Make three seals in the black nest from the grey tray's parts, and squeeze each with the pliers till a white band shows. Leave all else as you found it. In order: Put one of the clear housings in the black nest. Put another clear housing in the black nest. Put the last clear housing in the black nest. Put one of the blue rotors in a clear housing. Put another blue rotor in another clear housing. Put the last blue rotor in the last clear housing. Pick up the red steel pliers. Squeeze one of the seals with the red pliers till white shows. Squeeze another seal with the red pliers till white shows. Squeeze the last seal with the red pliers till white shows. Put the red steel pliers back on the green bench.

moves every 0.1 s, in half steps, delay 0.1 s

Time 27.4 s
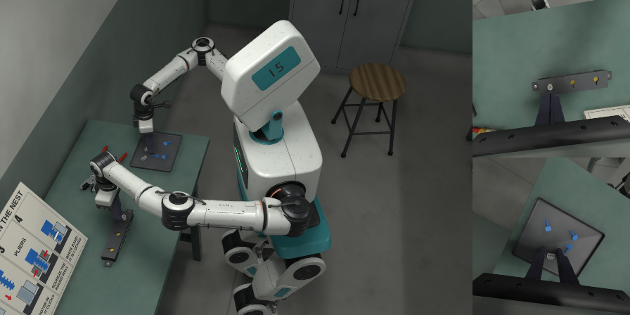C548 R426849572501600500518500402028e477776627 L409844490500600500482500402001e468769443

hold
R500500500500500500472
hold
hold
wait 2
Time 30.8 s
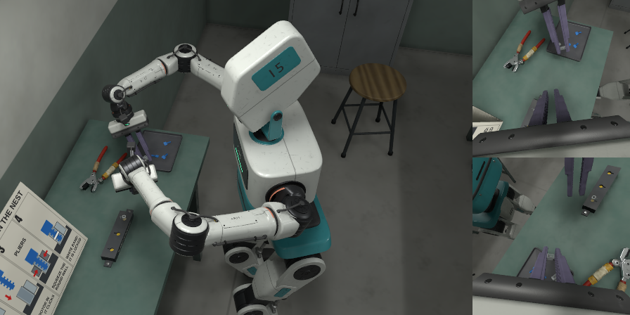C548 R428831540535588469407530481018e461773613 L427824504487589543592495539016e478752415

R502486451514560460500e478492469 L521484516529430465500
R502486451514558460500 L523484519530432463500e518478483
R504486452517556458500 L523486519530434461500
R505488454519554457500 L521486518530436461500
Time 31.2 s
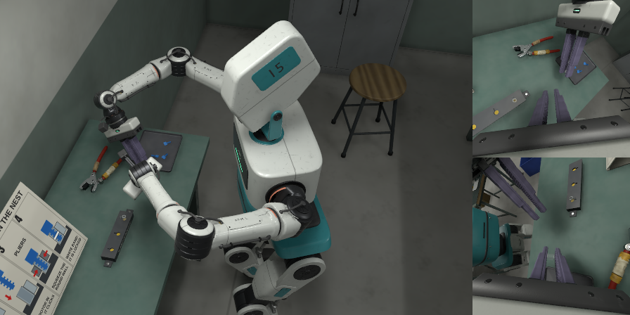C548 R429827529545580460422557526018e456771606 L431820508483582554555462575016e482748410

R503486454519552457500 L521486518531436459500
R502488458518546459500 L519486516529442459500
R501490464515538464500 L518488514526452462500
R500492471512528472500 L512492511520464469500
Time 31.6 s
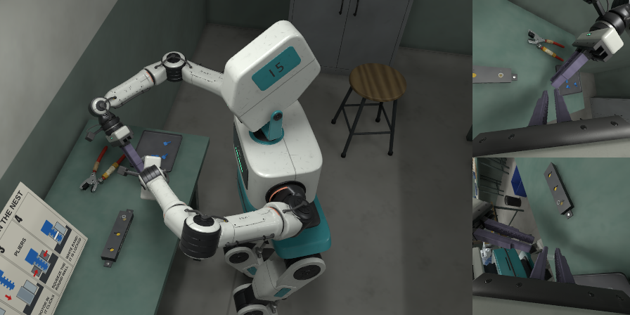C548 R430825520553570453459571558018e452772600 L436817512480575564503436576016e486744408

R500492482510520482500 L509494508515476478500
R500496488507512487500 L505496505509484487500
R501498494504508493500 L504498503505490493500
R500500498501504496500 L504498503503496496500
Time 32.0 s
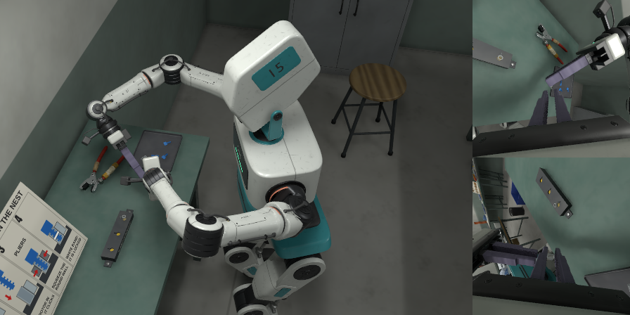C548 R430823516556566450477571567018e451773596 L437816513479571567480430568016e487742407

R500500498500502498500 L500500500500498498500
L500500500
R500500500
L500500500
L499506506
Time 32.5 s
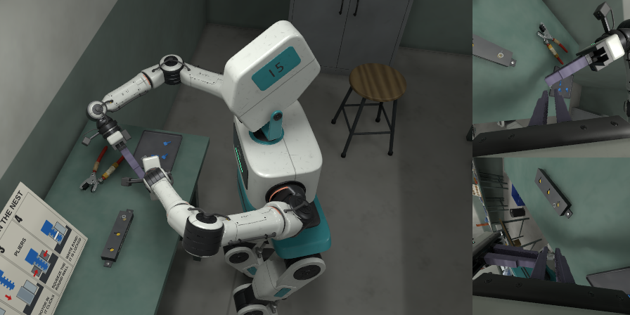C548 R430823516556565449479571567018e451773596 L438816513479571567478429567016e487741408

L495518515
L494526521
L493524523
L496520518
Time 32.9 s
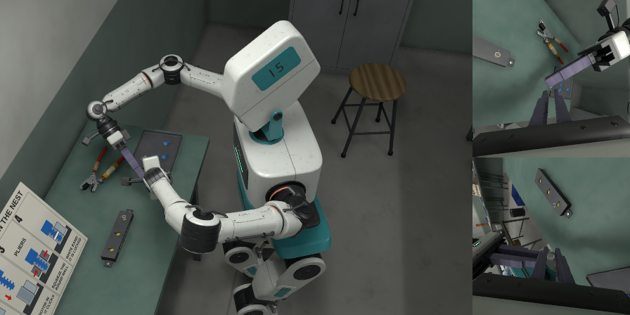C548 R430823516556565449479571567018e451773596 L437819516479571567478429567016e485742411

L498514512
L499508506
L500502502
hold
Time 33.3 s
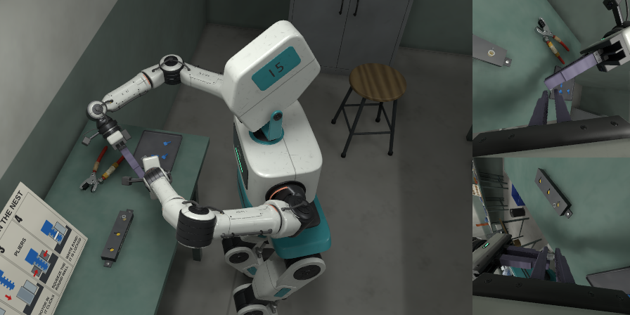C548 R430823516556565449479571567018e451773596 L436822519479571567478429567016e483743414

L500500500500500500484
L500500500
hold
hold
hold
